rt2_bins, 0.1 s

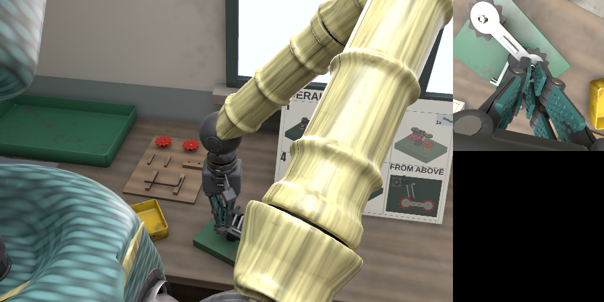R 584 -122 96, 0 -1 -100, -5 100 -1, 7. Camera -182 -251 897, 77 12 -62, 15 -99 -1

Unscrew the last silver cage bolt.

0 127 130 128 127 128 169 255
